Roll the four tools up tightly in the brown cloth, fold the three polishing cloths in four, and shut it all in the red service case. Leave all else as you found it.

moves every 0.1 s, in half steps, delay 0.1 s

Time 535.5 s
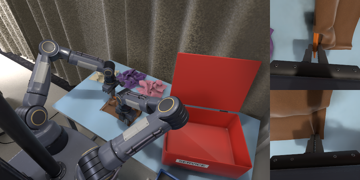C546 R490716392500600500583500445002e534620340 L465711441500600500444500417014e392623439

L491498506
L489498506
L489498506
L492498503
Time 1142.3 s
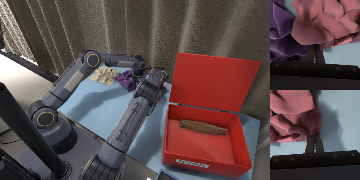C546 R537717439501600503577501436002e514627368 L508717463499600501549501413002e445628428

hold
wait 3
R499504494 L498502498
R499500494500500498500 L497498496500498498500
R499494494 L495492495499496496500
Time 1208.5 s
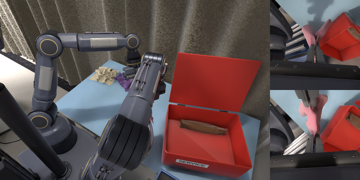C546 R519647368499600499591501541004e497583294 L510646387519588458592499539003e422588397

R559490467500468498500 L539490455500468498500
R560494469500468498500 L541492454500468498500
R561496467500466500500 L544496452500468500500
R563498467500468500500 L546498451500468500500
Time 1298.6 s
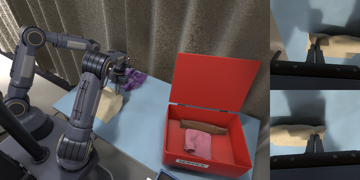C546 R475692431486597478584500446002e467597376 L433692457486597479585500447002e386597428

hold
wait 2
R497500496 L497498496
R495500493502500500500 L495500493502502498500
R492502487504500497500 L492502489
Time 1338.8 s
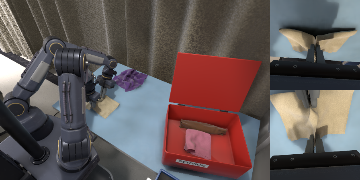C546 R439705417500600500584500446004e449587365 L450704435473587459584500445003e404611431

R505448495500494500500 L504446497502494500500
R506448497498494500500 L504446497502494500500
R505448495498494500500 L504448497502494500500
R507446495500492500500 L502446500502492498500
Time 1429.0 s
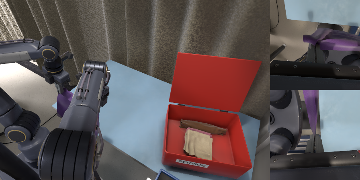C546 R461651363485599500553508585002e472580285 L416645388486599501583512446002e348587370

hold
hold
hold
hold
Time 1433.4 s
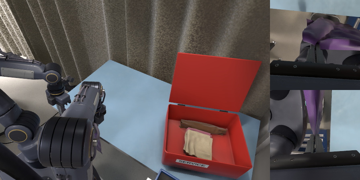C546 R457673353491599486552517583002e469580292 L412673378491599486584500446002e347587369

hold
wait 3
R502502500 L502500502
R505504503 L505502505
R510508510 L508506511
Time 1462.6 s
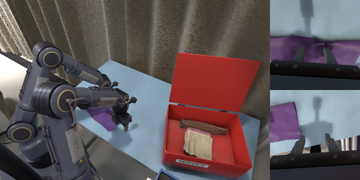C546 R485699375500600500573500432054e448589328 L460717419500600500573500432047e416598394

hold
hold
hold
L498504498500500500495
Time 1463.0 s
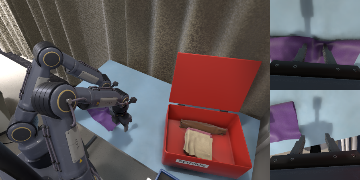C546 R485699375500600500573500432054e448589328 L460717419500600500573500432042e416598394

hold
hold
hold
L499504496500500500495
hold
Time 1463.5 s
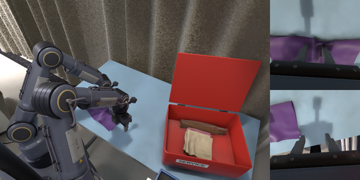C546 R485699375500600500573500432054e448589328 L460717419501600500573500432032e416598394

hold
hold
L497504496500502500495
hold
hold
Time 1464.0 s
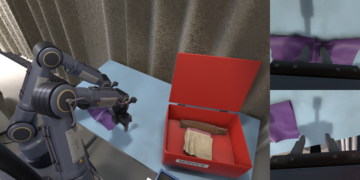C546 R485699375500600500573500432054e448589328 L460717419501600501573500431028e416598393

hold
L500504498500500502496
hold
L500506498500500500497
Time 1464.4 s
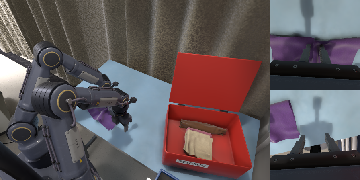C546 R485699375500600500573500432054e448589327 L460717419500600501573501431024e416598393

L498504498500500500490
L498504498500500500497
hold
hold
hold
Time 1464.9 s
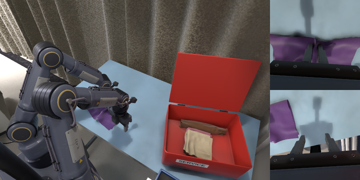C546 R485699375500600500573500432054e448589328 L460717419500600501573500431014e416598393

hold
hold
L499504496500500500496
hold
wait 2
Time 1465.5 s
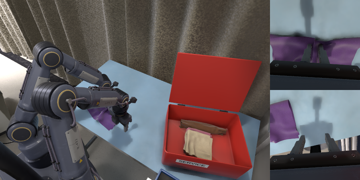C546 R485699375500600500573500432054e448589328 L460717419500600501573500431018e416598393

hold
hold
L497506496500500500495
hold
L498504498
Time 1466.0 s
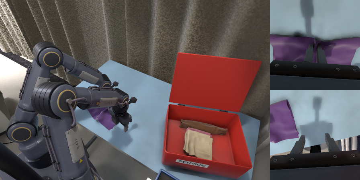C546 R485699375500600500573500432054e448589328 L461717419501600501573500431010e416598393

hold
L497504496498500500497
hold
hold
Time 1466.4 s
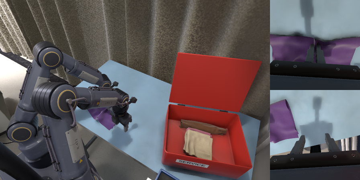C546 R485699375500600500573500432054e448589328 L461717419501600500573500431005e416598394

hold
L498506498500500502497
hold
L498504498
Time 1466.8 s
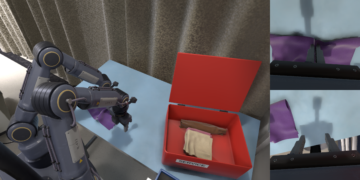C546 R485699375500600500573500432054e448589327 L461717419500600500573500431003e416598394

hold
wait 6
L498504498498500502500
R496498501 L498502498497500505500
R494498503 L498500498493500507500
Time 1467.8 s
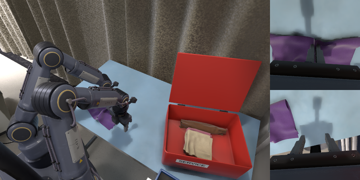C546 R485699375500600500573500432054e448589327 L461717419499600499573500432003e417599394

R490498504 L498498498488500510500
R483498507 L498496498484500515500
R476500512 L498496498483500517500
R469500518 L499496496481500518500
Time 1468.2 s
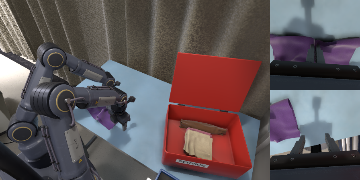C546 R482699377500600500573500432054e446590328 L460716419490599490573500432003e419602397

R461500523500502498500 L500496498481500518500
R452502529 L498496498481500518500
R447502532 L498498498483500517500
R445502532e466516512 L498500498483500517500
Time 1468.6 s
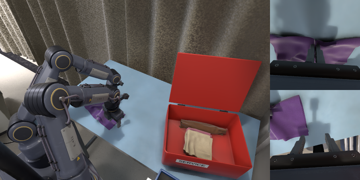C546 R473699383501600500573499431054e440592330 L460715419478595477573500432003e423608401

R447502532e466518512 L499500496483500517500
R452502529e471516511 L499498496484500515500
R461502523e481512509 L499498496486500513500
R472500515e487508506 L500500498489500508500
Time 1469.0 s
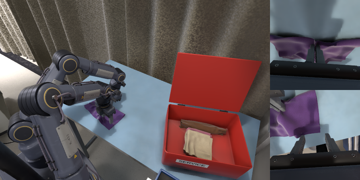C546 R463700389501600500573499431054e434595332 L460715419468589467573500432003e427615404

R481500509e493506505 L500502498493500505500
Re496502503
hold
hold
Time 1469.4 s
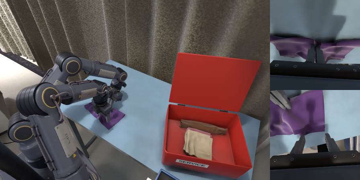C546 R460700390501600500573499431054e433595332 L460715419466587464573500432003e428617405

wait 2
Le490506514
Le479512528
Le472514535
Le470518538
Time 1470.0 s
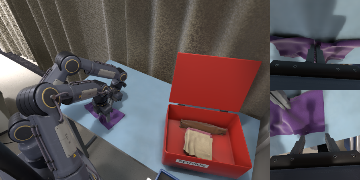C546 R461700390501600500573499431054e433596332 L460715419466587464573500432003e425618409

L498502498500500500500e472520537
L498502498e474522535
Le482516523
hold
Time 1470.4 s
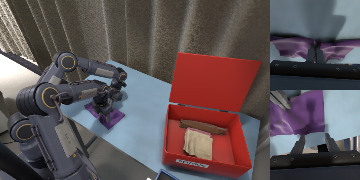C546 R461700390501600500573499431054e433595332 L460715419466587464573500431003e419622415

hold
R496500501502500502500 L500502498498500498500
R493502505 L500500498495500497500
R488506510505502503500 L500500498490500492500
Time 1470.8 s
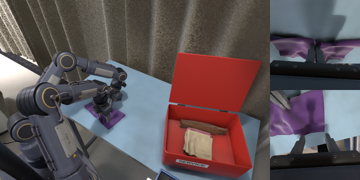C546 R460700390500600500573500431054e433595332 L460715419466587463573499432003e419622415

R484508515505502505500 L500500498488500488500
R479510518505502507500 L500498498483500485500
R476512523507502507500 L500498498481502483500
R474514523507502507500 L500498498481502485500
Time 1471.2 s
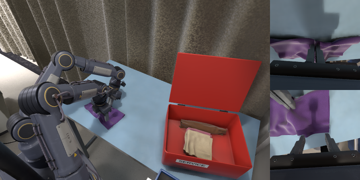C546 R456702394496600504572505430054e434597334 L460714419474585454572486432003e414624419

R476514523505504505500 L500498498483500487500
R476512525 L502498498490500492500
R476512525502502502500 L500498498495500495500
R476512523
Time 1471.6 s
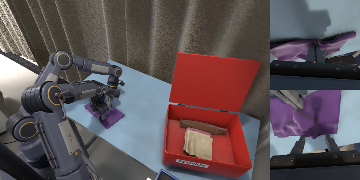C546 R452705399494600507570509429054e433598336 L460714420480582447570474434003e412625421

R477512520500502500500
R479514518
R482516515498502498500
R488516512497500496500
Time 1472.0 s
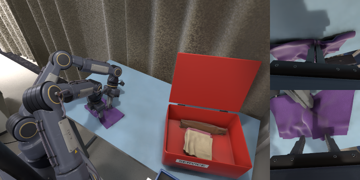C546 R447708404494600507569509428054e430603341 L460714420480582446570473434003e411625422

R493518507495500495500e481524518
R496518501495500495500e480524516
R500518500495500495500
R500516498
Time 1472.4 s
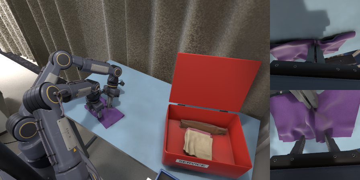C546 R445712406497600503569504428054e426608344 L460714420480582446570473434003e411625422

R500516498497500496500
R500510498497500496500
R500506498
hold
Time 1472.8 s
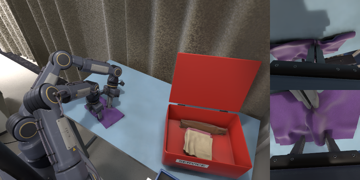C546 R445715406500600501569501428054e425610345 L460714420480582446570473434003e411625422

R502500498
hold
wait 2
R499500496
R499504496
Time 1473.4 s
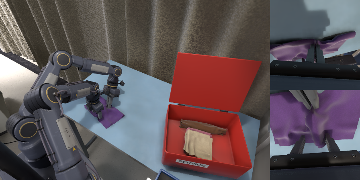C546 R445715406500600501569501428054e425610345 L460714420480582446570473434003e411625422

R500504498
R502504498
R500504498
R500506498
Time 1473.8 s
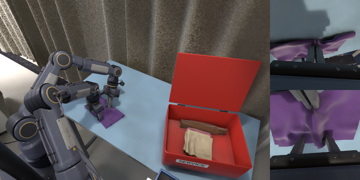C546 R445716406500600501569501428054e425611346 L460714420480582446570473434003e411625422

R500504498
R502504498
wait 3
R500504498500500500497
hold
hold
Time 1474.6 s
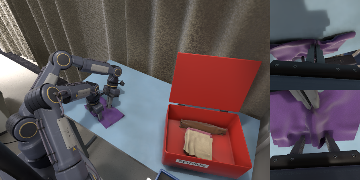C546 R445717406500600500569500428054e425611346 L460714420480582446570473434003e411625422

hold
hold
hold
R501504496500500500495
hold
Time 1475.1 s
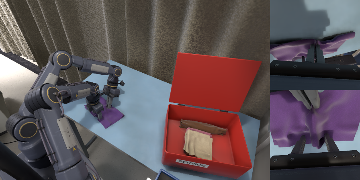C546 R445717406500600500569501428047e425611346 L460714420480582446570473434003e411625422

R501504496500500500495
hold
R502504498500500500495
hold
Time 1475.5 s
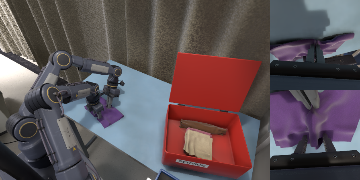C546 R445717406500600501570501428042e425611346 L460714420480582446570473434003e411625422

R501504496500500500496
hold
R499504496500500500495
hold
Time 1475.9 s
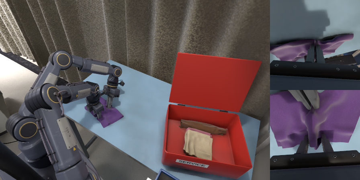C546 R445717406500600501570501428028e425611346 L460714420480582446570473434003e411625422

R499504496500500500495
hold
R501504496500500500495
hold
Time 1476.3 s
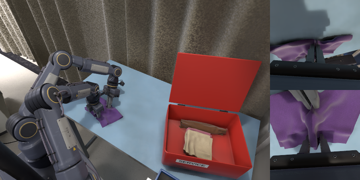C546 R445717406500600501569501428023e425611346 L460714420480582446570473434003e411625422

R502504498500500500495
hold
R499504496500500500495
hold
